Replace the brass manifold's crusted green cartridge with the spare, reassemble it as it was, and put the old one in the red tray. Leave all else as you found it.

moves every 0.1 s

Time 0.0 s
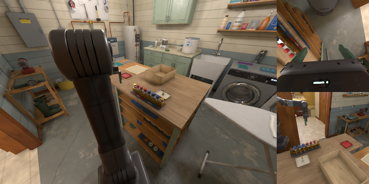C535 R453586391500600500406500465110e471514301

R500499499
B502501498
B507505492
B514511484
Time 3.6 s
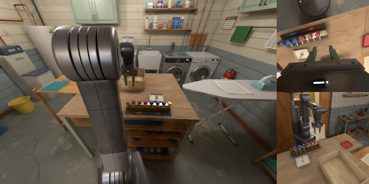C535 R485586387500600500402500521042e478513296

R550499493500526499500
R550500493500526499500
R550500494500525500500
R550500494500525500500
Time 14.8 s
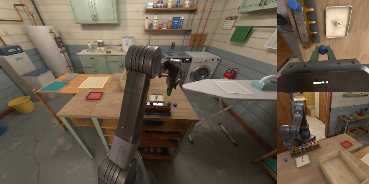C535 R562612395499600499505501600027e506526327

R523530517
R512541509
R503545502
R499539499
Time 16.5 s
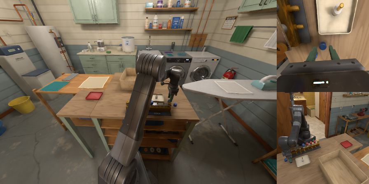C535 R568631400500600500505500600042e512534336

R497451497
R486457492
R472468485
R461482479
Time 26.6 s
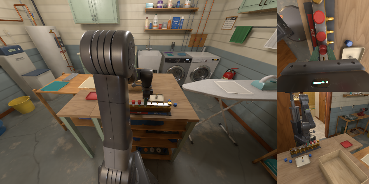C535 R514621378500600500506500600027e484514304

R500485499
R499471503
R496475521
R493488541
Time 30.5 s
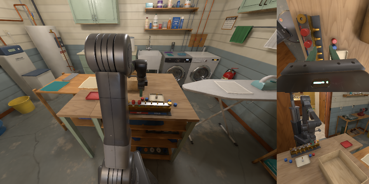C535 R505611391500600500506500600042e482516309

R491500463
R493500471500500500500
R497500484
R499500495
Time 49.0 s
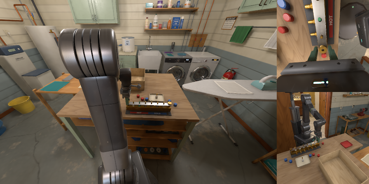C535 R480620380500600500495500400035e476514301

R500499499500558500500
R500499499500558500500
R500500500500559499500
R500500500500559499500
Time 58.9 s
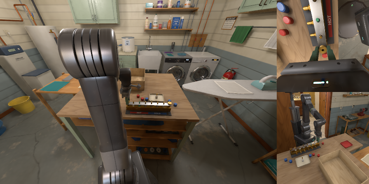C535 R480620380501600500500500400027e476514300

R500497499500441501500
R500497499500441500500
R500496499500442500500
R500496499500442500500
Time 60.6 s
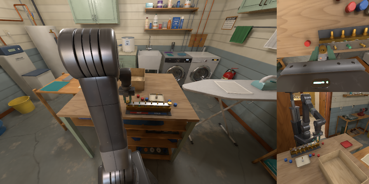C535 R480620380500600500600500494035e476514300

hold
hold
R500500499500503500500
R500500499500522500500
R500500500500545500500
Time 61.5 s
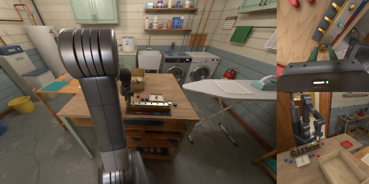C535 R480620380500600500547500412035e476514300

R500500500500559500500
R500500500500558500500
R500499499500558500500
R500499499500558500500
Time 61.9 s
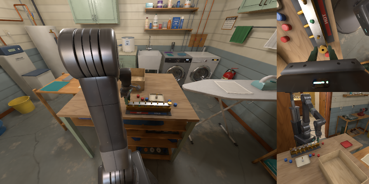C535 R480620380500600500471500404035e476514300

R500500499500558500500
R500500500500559500500
R500499499500559500500
R500499499500558500500
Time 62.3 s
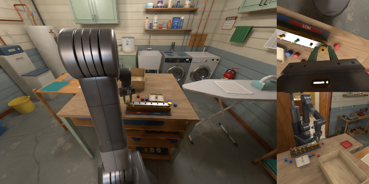C535 R480620380500600500407500464035e476514300

R500500499500558500500
R500500500500558500500
R500500500500558500500
R500499499500558500500
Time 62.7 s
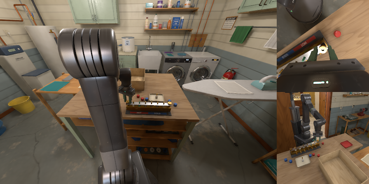C535 R480620380500600500413500550035e476514300

R500499499500559500500
R500499499500559500500
R500500500500558500500
R499500500500555500465
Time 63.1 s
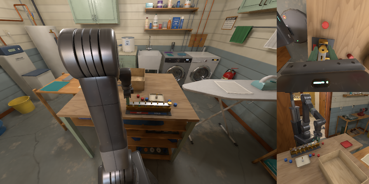C535 R480620380500600500496500600035e476514301

R499500500500536500500
R500499499501513500500
hold
R500500499500500500500
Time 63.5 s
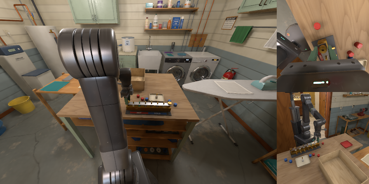C535 R480620380500600500528500596035e476514300

hold
hold
hold
R500499499500497500500
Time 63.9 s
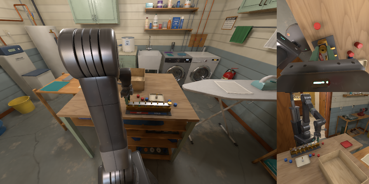C535 R480620380500600500527500596026e476514300

R500499499500477500500
R500499499500455500500
R500499499500444500500
R500499499500442500500
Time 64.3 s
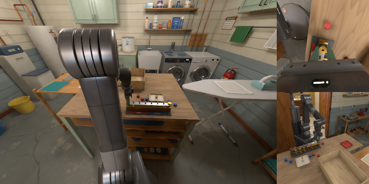C535 R480620380500600500460500592026e476514300

R500499499500442500500
R500498500500442500500
R500498500500441500500
R500498500500441500500
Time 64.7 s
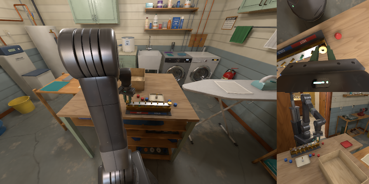C535 R480620380500600500404500526026e476514300

R500498500500442500500
R500498500500442500500
R500498500500441500500
R500498500500441500500
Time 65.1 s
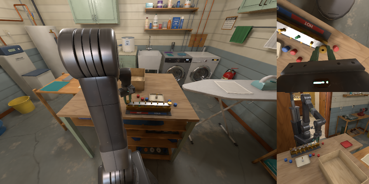C535 R480620380500600500413500450026e476514300

R500497499500442500500
R500497499500442500500
R500497499500442500500
R500497499500441500500
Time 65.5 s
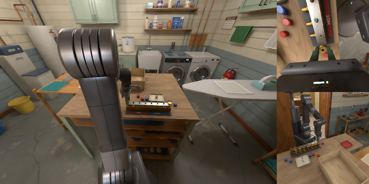C535 R480620380500600500495500400026e476513300

R500497499500441500500
R500497499500442500500
R500497499500442500500
R500496499500442500500
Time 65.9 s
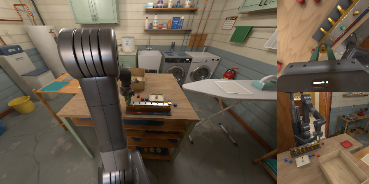C535 R480620380500600500567500426026e476513300

R500496499500441500500
R500496499500444500500
R500496499500464500500
R500496499500487500500
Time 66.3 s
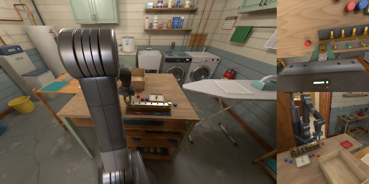C535 R480620380500600500600500494026e476513300

hold
hold
R500499499
hold
hold
hold
R500499499500500500510
R500499499500500500509
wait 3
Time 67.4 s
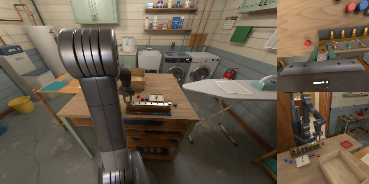C535 R480619380500600500600500494035e476514300

hold
R500500499500507500500
R500500499500530500500
R500500500500550500500
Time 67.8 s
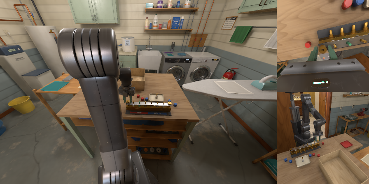C535 R480619380500600500596500474035e476514300

R499500500500557500500
R499500500500558500500
R500499499500558499500
R500499499500558499500
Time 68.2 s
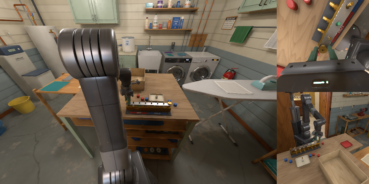C535 R480620380500600500541500409035e476514300

R500500499500558500500
R500500499500558500500
R500499499500559500500
R500499500500559500500
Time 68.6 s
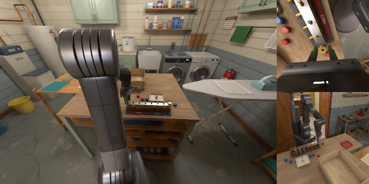C535 R480620380500600500454500411035e476514300

R500500500500558500500
R500500499500558500500
R500499499500558500500
R500499500500558500500
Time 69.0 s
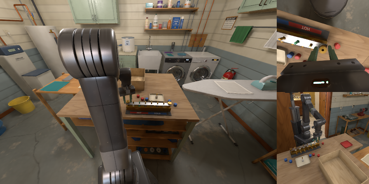C535 R480620380500600500405500469035e476514300

R500500500500558500500
R500500499500558500500
R500499499500559500500
R500499499500559499500
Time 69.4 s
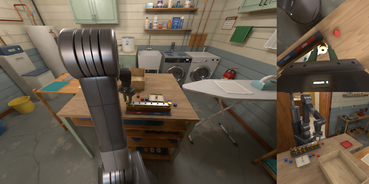C535 R480619380500600500423500564035e476514300

R500500500500558499500
R499500500501558500500
R500499499501558500500
R500499499500558500500
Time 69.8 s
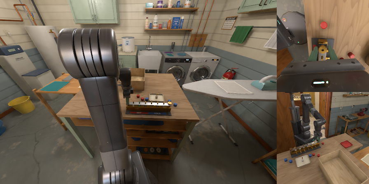C535 R480619380500600500502500600035e476514300

R500500499500558500500
R500500500500551500465
R500499499500529500500
hold
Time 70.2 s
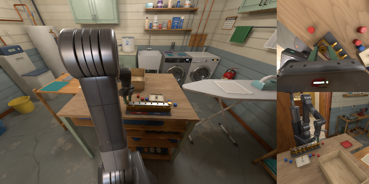C535 R480620380500600500564500577035e476514300

hold
hold
hold
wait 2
R500500500500475500500
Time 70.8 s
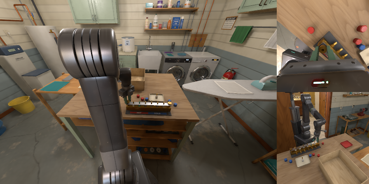C535 R480619380500600500562500579027e476514300

R500499500500450500500
R500499500500443500500
R500499500500442500500
R500499499500442500500
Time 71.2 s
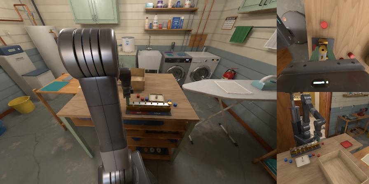C535 R480619380501600500479500598027e476514300

R500499499500442501500
R500499499500442501500
R500499499500442500500
R500498499500441500500
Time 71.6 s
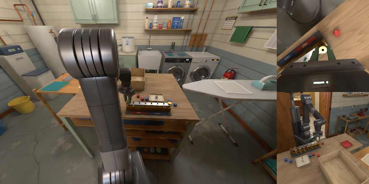C535 R480619380500600500411500545027e476514300

R500498499500441500500
R500498499500442500500
R500498499500442500500
R500498499500442500500
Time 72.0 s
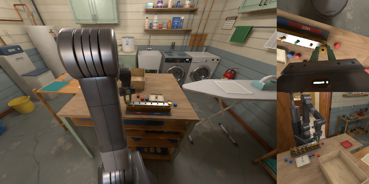C535 R480619380500600500409500458027e476513300

R500498499500442500500
R500498499500441500500
R500498499499441500500
R500497499499442500500
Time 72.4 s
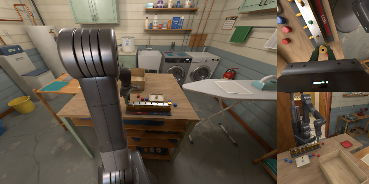C535 R480619380500600500465500406027e476513300

R500497499500442500500
R500497499500442500500
R500497499500441500500
R500497499500441500500
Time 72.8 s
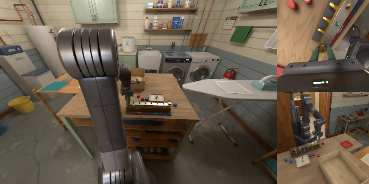C535 R480619380500600500561500421027e476513300

R500497500500442500500
R500498499500442500500
R500499499499446500500
R500499499500466500500
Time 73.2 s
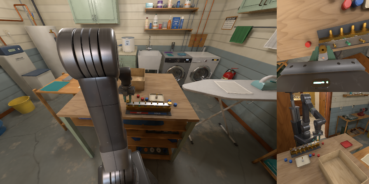C535 R480618380500600500599500490027e476513300

hold
hold
hold
R499492500
R496485500500503500500
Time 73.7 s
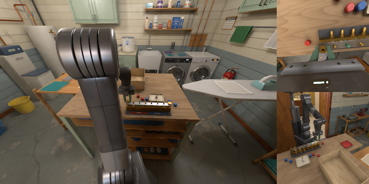C535 R480617380500600500600500494027e477513299

R480485500500521500500
R462490501500541500500
R453495502500549500500
R453501502500551500500
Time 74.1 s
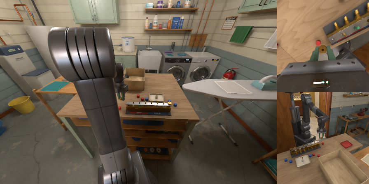C535 R468613380501600500589500454027e474513298

R459514501500551501500
R467527501500551501500
R481538500500551501500
R494544499500547500500
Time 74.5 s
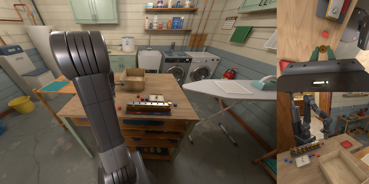C535 R452624381500600500521500402027e468515305

R501539499500529500500
R501529499500510500500
R501517499
R501508500501500500512
